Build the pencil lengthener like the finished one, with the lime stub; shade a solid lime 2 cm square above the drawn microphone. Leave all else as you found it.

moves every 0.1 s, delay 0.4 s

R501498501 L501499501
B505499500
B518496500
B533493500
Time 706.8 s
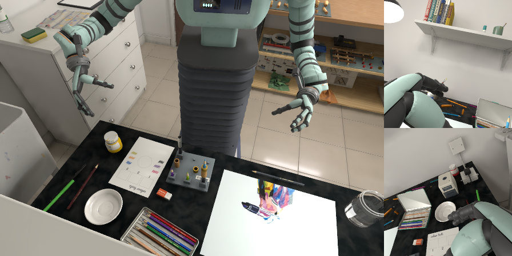C550 R433619378582543461444542429081t513490603i518589604m503590605e413611484 L568630365413535466479536591081t513510603i518411604m503411605e618631471

B542491499
R497504491 B543491499
B535492500
B520495500
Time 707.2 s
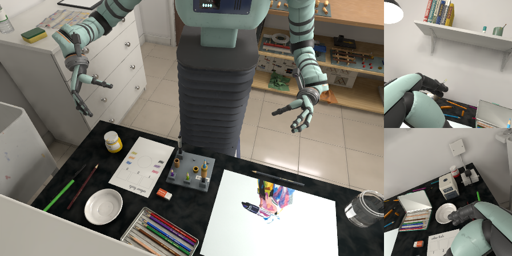C550 R433618376581543461444541428081t513490603i518589604m503590605e412611481 L568629362412534466479536591081t513510603i518411604m503411605e617631468

L503495509
hold
hold
hold
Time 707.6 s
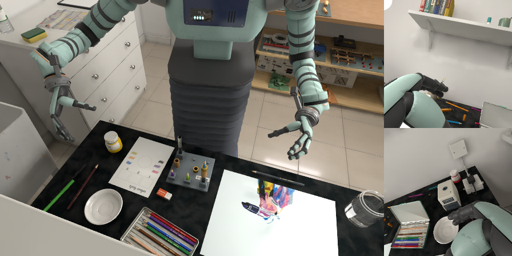C550 R425621355582543461444543429081t513490603i518589604m503590605e405611464 L560631341413535467479535591081t513510603i518411604m503411605e611631451

hold
hold
hold
hold
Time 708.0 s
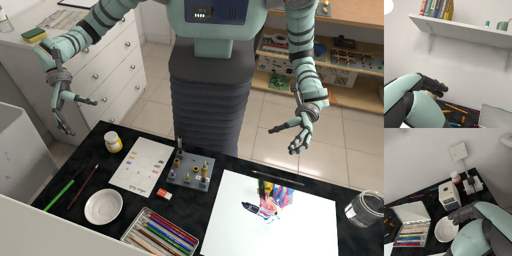C550 R426619359581543461444541428081t513490603i518589604m503590605e405611464 L561630345412534466479536591081t513510603i518411604m503411605e610631450

hold
hold
hold
R500501499e494494502
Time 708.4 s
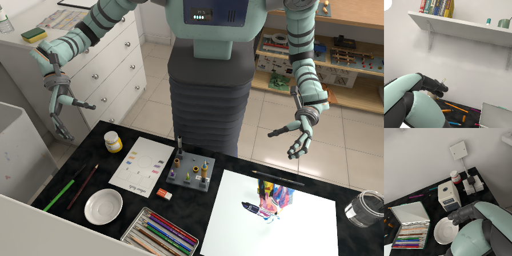C550 R425619357582543461444542429081t513490603i518589604m503590605e405611463 L560630343412535466479535591081t513510603i518411604m503411605e610631450

R500503500e490490503 L500498500
R501504501e490492503 Le501506499
R501505501e491494502 Le501507499
R501507500e491496501 Le501509499
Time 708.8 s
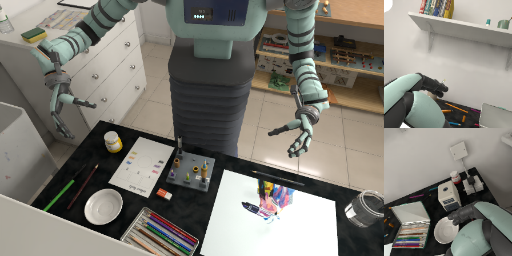C550 R425619357582543461444542429081t513490603i518589604m503590605e405611463 L560630344412535466479536591081t513510603i518411604m503411605e610631450

R501508500e492498501 Le500510499
R500510500e493499501 Le500511498
R500510501e493500501 Le500512498
R500511501e493501501 Le500514497
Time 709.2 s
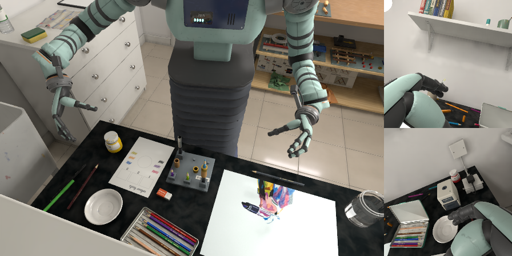C550 R425622357581543461444542429081t513490603i518589604m503590605e401608464 L560630344413535466479536591081t513510603i518411604m503411605e610633450

R501512501e493502500 Le499515497
R501512500e494503499 Le499515497
R501513500e495504499 Le500515496
R501513501e495504499 Le500516495
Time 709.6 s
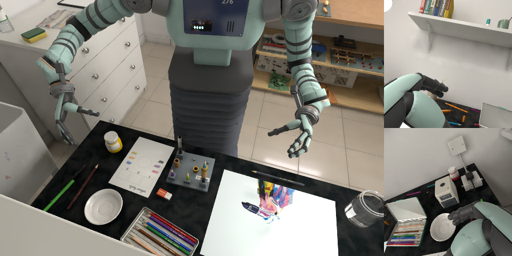C550 R425628357581543461444542429081t513490603i518589604m503590605e398607465 L560630343413535466479535591081t513510603i518411604m503411605e610638449

R500512501e495503499 Le500516495
R500512501e495503499 Le500515495
R501511501e496503499 Le501514495
R501510501e496503499 Le501513495
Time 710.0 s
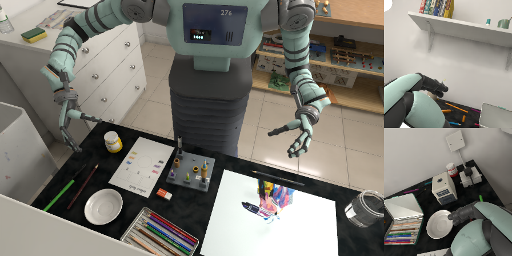C550 R425635357581543461444542429081t513490603i518589604m503590605e394609465 L560630343413535466479535591081t513510603i518411604m503411605e610646447

R501509501e496502498 Le501512495
R501509501e497501499 Le501511495
R501507501e497500498 Le501510495
R501505501e497499499 L501499501
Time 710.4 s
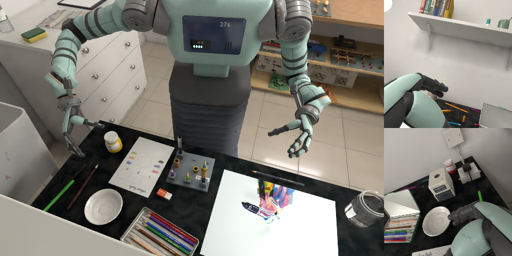C550 R425641357581543461444542429081t513490603i518589604m503590605e393610465 L560630343413535466479535591081t513510603i518411604m503411605e610651445

R501504501e498498499 Le506504497
R501502501e498497498 L501500500e528489497
Re498495499 Le544476496
Le531481497
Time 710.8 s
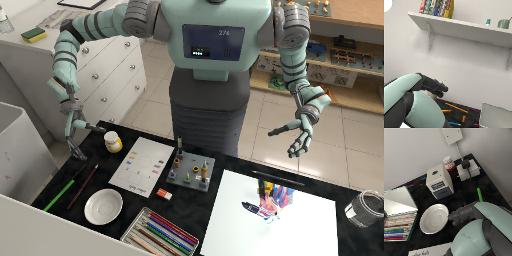C550 R425645357581543461444542429081t513490603i518589604m503590605e391611464 L560630343413535466479535591081t513510603i518411604m503411605e611656443

hold
L500499501
hold
hold
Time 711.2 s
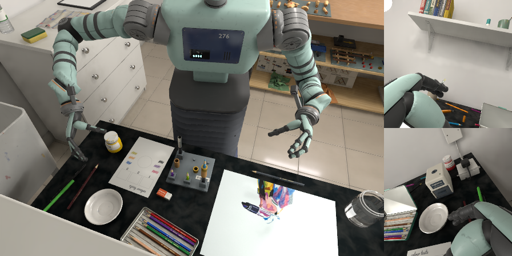C550 R425646357581543461444542429081t513490603i518589604m503590605e390609464 L560630343413535466479536591081t513510603i518411604m503411605e622652441

hold
hold
Li501500500m501500500
Li502500500
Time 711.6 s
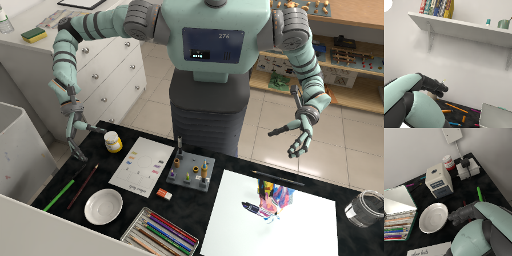C550 R425646357581543461444542429081t513490603i518589604m503590605e390609464 L560630343412535466479536591081t513510603i518411604m503411605e624650441

Lm502500500
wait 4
R508498502496496500500 L494505498499504496500t500496501i500507501m500504500
R517498504492492501500 L487511495497508492500t500491501i500513501m500510500
R523498504489489501500 L482513493496510490500t500489501i500514501m500512500
R526497505487488501500 L479513494496512489500t500487500i500511500m500512500
R527497505486487501500 L477513495496513488500t500489500i500511500m500512500
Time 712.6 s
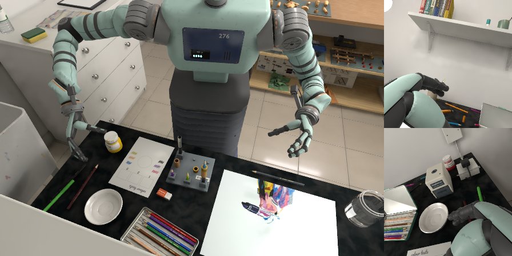C550 R426646357582542461444541428081t513490603i518589604m503590605e390609464 L560630343413535467480536591081t513510603i520411604m506411605e624651441

R527498505486486501500 L475513496496513487500t500489500i500511500m500512500
R527498505486487501500 L472510500496513486500t500487500i500511500m500512500
R526497505487487501500 L471507504495513487500t500489500i500505500m500507500
R523497505488488501500 L471504508495513487500t500497500i500504500m500505500
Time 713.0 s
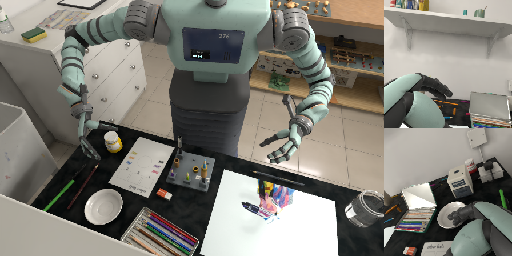C550 R436645359587538468457526414081t513490603i518589604m503590605e393616465 L551637341414547479501543590059t513497605i520427606m505424605e630648430

R519498504490490501500 L471503510496513487500t500497500m500504500
R511498503 L472503511496513487500t500496499i500505499m500503499
R504498502 L474502511496512488500t501480495i499511497m500510497e491500469
L474502513496512488500t500496499i500502499m500502499e488500469
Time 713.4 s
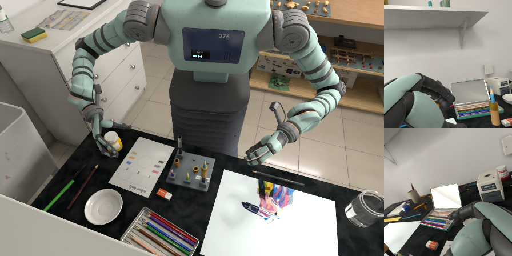C550 R448645361591535479475507403081t513490603i518589604m503590605e399629465 L539643341422562490527547584034t513484605i520438606m505437605e632646415

R500498501499500500500 L474502514496513487500t500503501i501496501m500498501e487497467
L474503512496513487500
L474506509496513487500
L474507507496513487500i500499500
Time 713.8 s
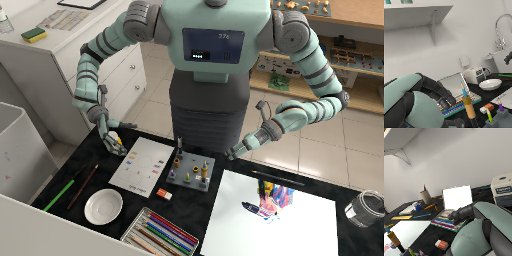C550 R452644361592534482481500402081t513490603i518589604m503590605e402634464 L526645347437577500554544572014t513472602i519447604m505444603e627645398

R500499500 L475507505496513488500
L474507505496513488500t500501500
L473508505496513487500
L472508506496513487500
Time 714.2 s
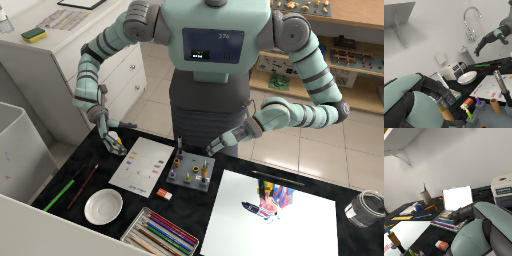C550 R452644361592534482481500402081t513490603i518589604m503590605e402634464 L516648351452587505572537558028t513481605i520440606m505440605e621644387

L472508505495513487500
L473508505495513488500
L473508506496512488500e462491479
L475509506496511488500
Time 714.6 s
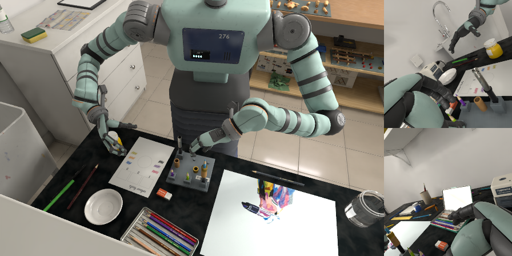C550 R452644361592534482481500402081t513490603i518589604m503590605e402634464 L505653354471595506588524540029t513481605i520440605m505440605e609640372

L479510505496510490500
L486513503498507494500
L493514502499504496500
L498509502
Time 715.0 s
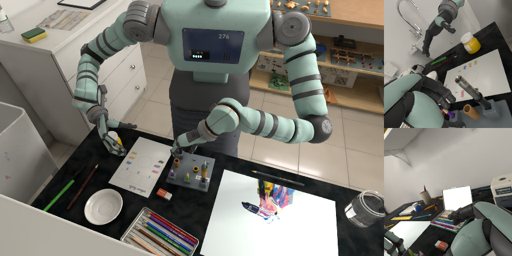C550 R452644361592534482481500402081t513490603i518589604m503590605e402634464 L493657356490600503597509521029t513481605i520440605m505440605e593636361

hold
hold
hold
hold
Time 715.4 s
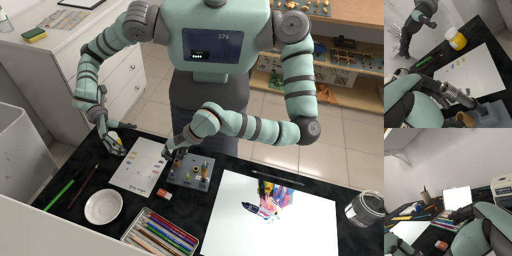C550 R452644361592534482481500402081t513490603i518589604m503590605e402634464 L487664357500600500599500512029t513481605i520440605m505440605e583634358

hold
R502497501 L501497501
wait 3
L501503499
L501508498
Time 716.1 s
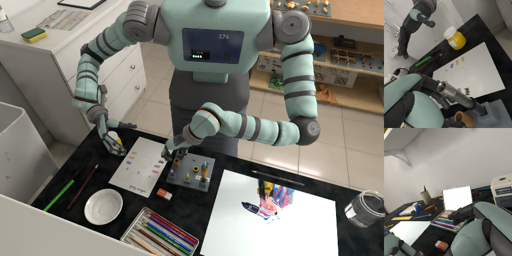C550 R452644361592534482481500402081t513490603i518589604m503590605e402634464 L487664357500600500599500512029t513481605i520440605m505440605e582634358

L501512499
L501513499
L501510499
L500506501
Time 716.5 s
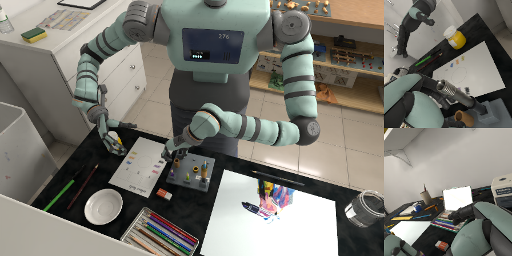C550 R452644361592534482481500402081t513490603i518589604m503590605e402634464 L487665356500600500599500512029t513481605i520440605m505440605e582635358

hold
L501500501
Lt500497500i500503500m500503500
Lt500495500i500505500m500505500
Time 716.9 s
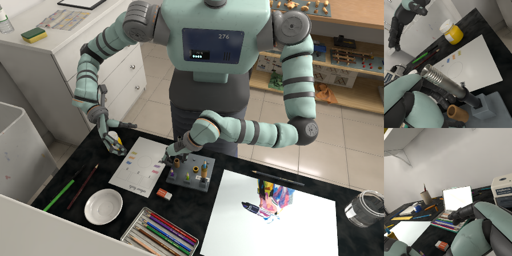C550 R452644361592534482481500402081t513490603i518589604m503590605e402634464 L487670356500600500599500512029t513481605i520440605m505440605e583637360

Lt500495500i500505500m500505500
Lt500495500i500505500m500505500
Lt500496500i500505500m500505500
Lt500496500i500505500m500505500
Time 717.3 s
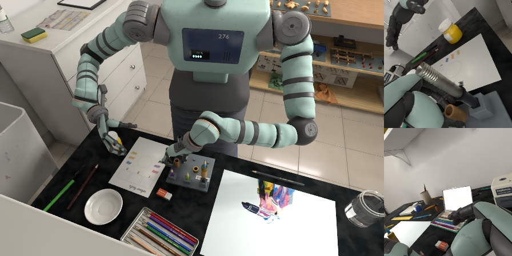C550 R452644361592534482481500402081t513490603i518589604m503590605e402634464 L487671356500600500599500512027t513480605i520441605m505441605e583638361

Lt500496500i500505500m500505500
Lt499500500i500506500m500505500
Lt500496499i499502499m500501499
Lt501492497i499502498m500502498
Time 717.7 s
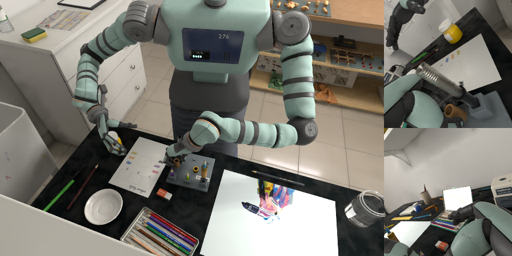C550 R452644361592534482481500402081t513490603i518589604m503590605e402634464 L487671356500600500599500512015t513475605i520448605m505447605e583638361

L501497501t501491497
L501491501t501491498i499503499m500504499
L501483501i499505500
L501474502i499505499
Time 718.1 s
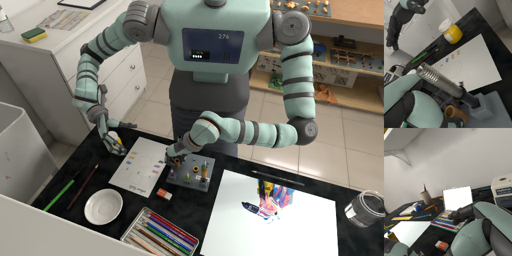C550 R452644361592534482481500402081t513490603i518589604m503590605e402634464 L487671356500600500599500512012t512475605i520451606m505450605e583638361

L502467503
L502463504
L502460505e496480487
L504459510
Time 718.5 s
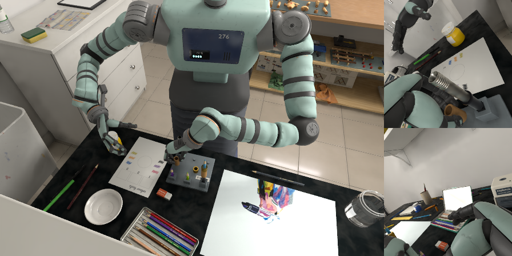C550 R452644361592534482481500402081t513490603i518589604m503590605e402634464 L487666356500600500599500512011t513473604i520450606m506449606e583636359

L505462514
L506474517
L506485517
L504496511
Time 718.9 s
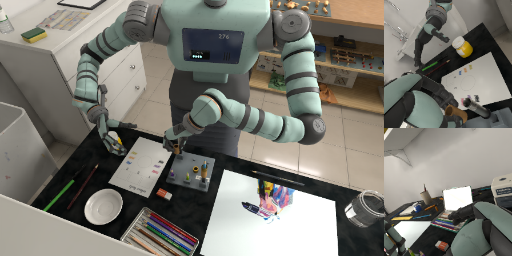C550 R452644361592534482481500402081t513490603i518589604m503590605e402634464 L488650358500600500599500512011t513473605i520450605m506450606e581628354

L502502505
hold
L501500501
hold
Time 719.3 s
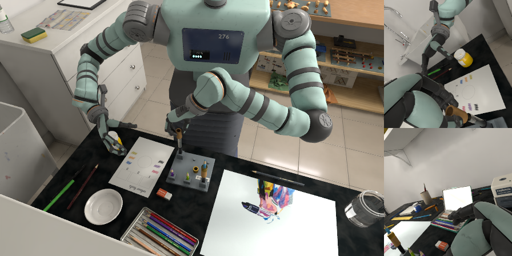C550 R452644361592534482481500402081t513490603i518589604m503590605e402634464 L490640364500600500599500512011t513473605i520450605m506450606e581620350

hold
hold
hold
hold
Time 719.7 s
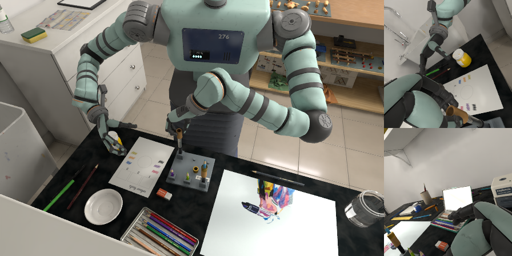C550 R452644361592534482481500402081t513490603i518589604m503590605e402634464 L490642365500600500599500512011t513473605i520450605m506450606e581621350

L501499502
hold
hold
L500498501
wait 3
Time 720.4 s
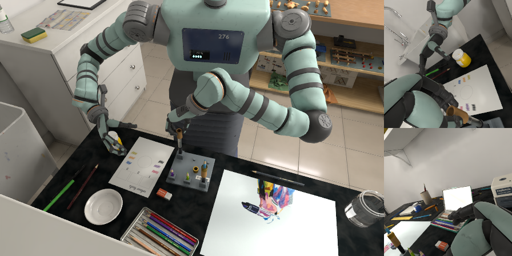C550 R452644361592534482481500402081t513490603i518589604m503590605e402634464 L490642365500600500599500512011t513473605i520450605m506450606e581621350

L502500501
hold
L501501500
L501502500
L501502501i500503499m499504498
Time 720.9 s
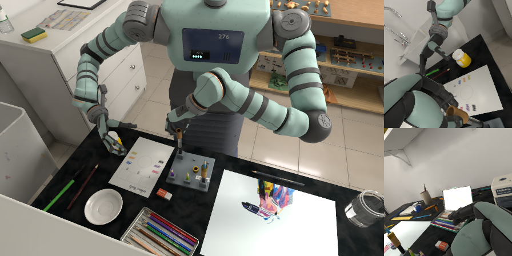C550 R452644361592534482481500402081t513490603i518589604m503590605e402634464 L490642365500600500599500512011t513473605i520450605m506450606e581621350

L501503501
L501502501
L501501501
hold
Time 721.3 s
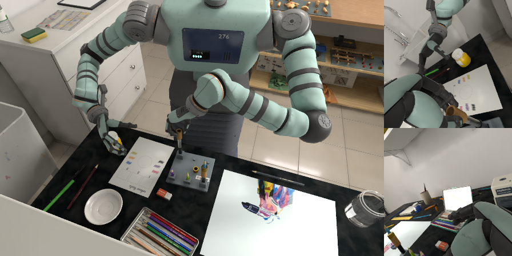C550 R452644361592534482481500402081t513490603i518589604m503590605e402634464 L490643365500600500599500512011t513473605i520450605m506450606e581621350

hold
Lt501494499i499502500m500503499
Lt500498500i500501500m500501500
Lt500501500i500499500m500499500
Lt500501500
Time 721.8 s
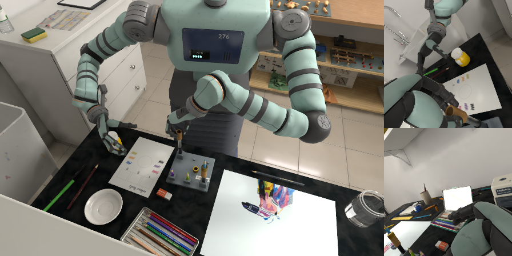C550 R452644361592534482481500402081t513490603i518589604m503590605e402634464 L490644365500600500599500512010t513473605i520450605m505450605e582622351

Lt500502500i500498500m500498500
Lt500502500i500497500m500497500
Lt500505500i500494500m500494500
Lt500506500i500492500m500492500
Lt500505499
hold
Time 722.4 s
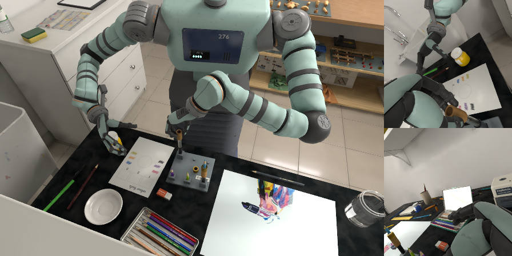C550 R452644361592534482481500402081t513490603i518589604m503590605e402634464 L490644365500600500599500512014t513475605i521449605m505449605e582622351

hold
hold
L501498501t500502500i499498500m501498500
L501495500t500508501i499492500m501492500
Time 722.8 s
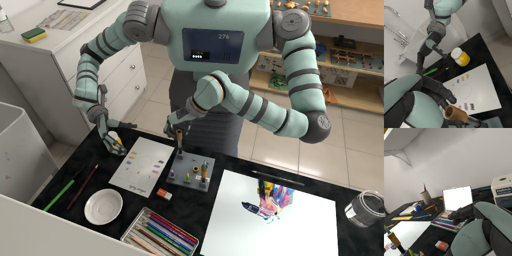C550 R452644361592534482481500402081t513490603i518589604m503590605e402634464 L490644365500600500599500512027t512481605i521441606m505441605e582622351

L501491500t500513501i500487500m500487500
L502490501t500513500i500487500m500487500
L502490501
hold
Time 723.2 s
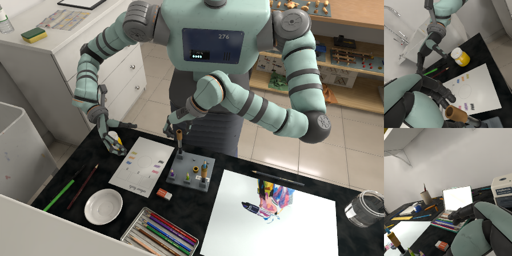C550 R452644361592534482481500402081t513490603i518589604m503590605e402634464 L490644365500600500599500512031t512483604i520439606m505439605e582622351

hold
hold
hold
Lt500502500i499497500m500504499
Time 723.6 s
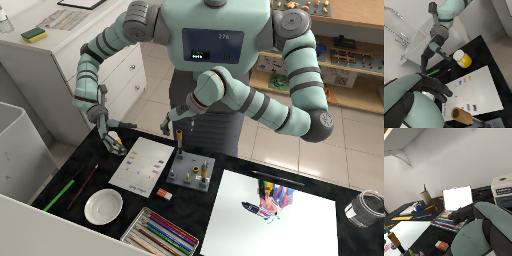C550 R452644361592534482481500402081t513490603i518589604m503590605e402634464 L490640365500600500599500512058t512496605i520425606m505425605e581619350

Lt500506500i497493500m499519492
Lt501511500i495489499m499535474
Lt500512499i494489498m500533462
hold
Lt500504499
Lm500502494
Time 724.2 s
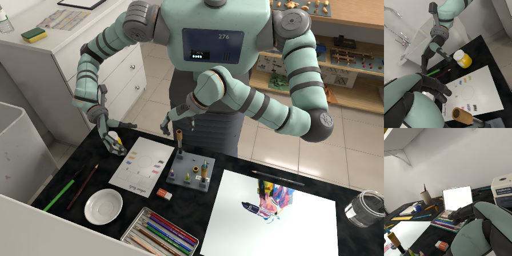C550 R452644361592534482481500402081t513490603i518589604m503590605e402634464 L490640365500600500599500512060t512499604i519422606m505431603e581619349

Lm500500496
Lt500498501i500503501
Lt500492501i500508501
Lt500489498i500511497
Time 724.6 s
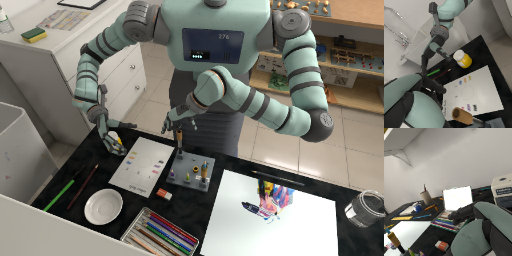C550 R452644361592534482481500402081t513490603i518589604m503590605e402634464 L490640365500600500599500512060t512510603i513411604m505464567e581619349

Lt500488493i500512491
Li500512487
Li500510490
Lt495503492i501510495
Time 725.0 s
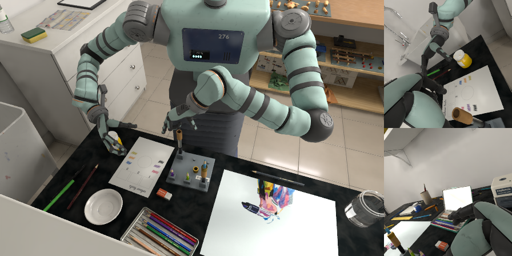C550 R452644361592534482481500402081t513490603i518589604m503590605e402634464 L490640365500600500599500512057t513509604i513414605m505464563e581619349

Li501510499
Lt498501488i501511500
Lt499494492i501512500
Lt501490495i501506500
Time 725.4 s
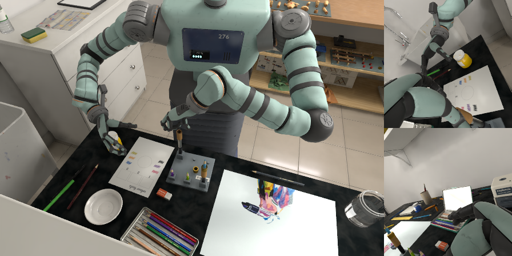C550 R452644361592534482481500402081t513490603i518589604m503590605e402634464 L490640365500600500599500512030t515490605i513431593m505463563e581619349

Lt501490497i501506499
Lt501491499
Lt501490500
Lt501490500i500502500
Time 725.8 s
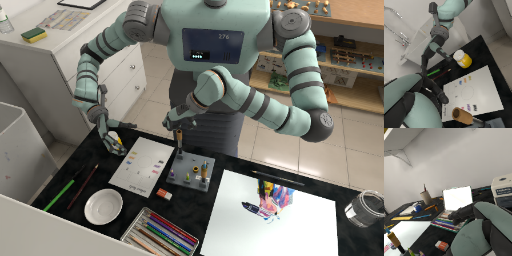C550 R452644361592534482481500402081t513490603i518589604m503590605e402634464 L490640365500600500599500512025t513491593i514444592m505464563e581619349

Lt500496500i500501500
Lt500500498i501504498m500500499
Lt500500499i500501500m500500499
Lt501497500i500500501m500499500
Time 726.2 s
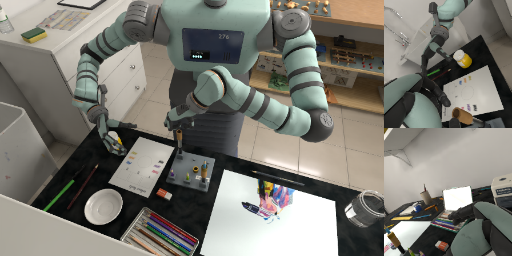C550 R452644361592534482481500402081t513490603i518589604m503590605e402634464 L490640365500600500599500512011t514480591i515449591m505464563e581619349

Lm500500501
Lt500501500i499500500
Lt500497498i500504498m500500499
Lt500498500i500499500m500500499
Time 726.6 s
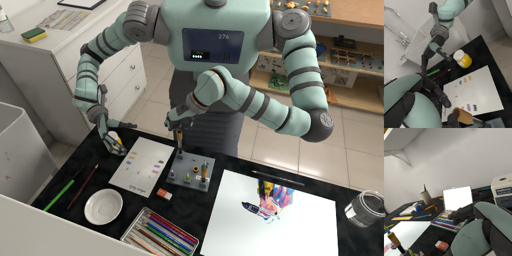C550 R452644361592534482481500402081t513490603i518589604m503590605e402634464 L490640365500600500599500512005t514475590i516452590m505464562e581619349

L501501500i500499500m500499500
L500504500m500500501
L500504501
L501503501e500508504
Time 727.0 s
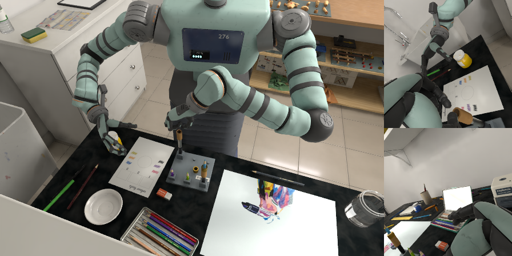C550 R452644361592534482481500402081t513490603i518589604m503590605e402634464 L490640365500600500599500512003t515473590i515451591m505464562e581619349

L501504501e500508504
L501504501
L501504501
L501505501
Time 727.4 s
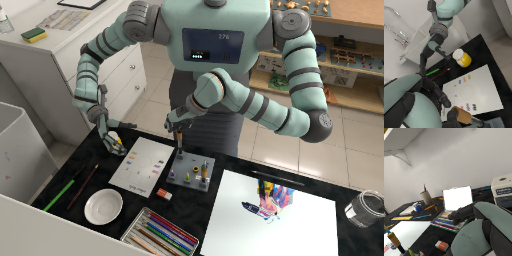C550 R452644361592534482481500402081t513490603i518589604m503590605e402634464 L490642365500600500599500512002t515471591i515451591m505463563e581620350

R501499501 L501506500
L501507500
L501507501t500501501i499498502
L501508500
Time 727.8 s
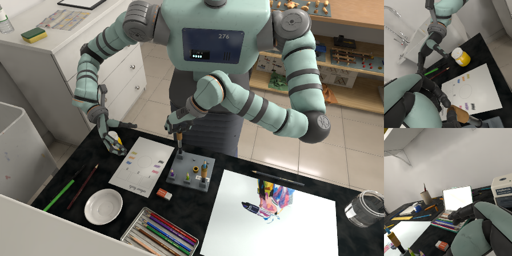C550 R452644361592534482481500402081t513490603i518589604m503590605e402634464 L490644365500600500599500512001t515471590i515451591m505463563e582623351

L501508500
L502508500t500502502i499498503
L502508501
L501508501i499497503
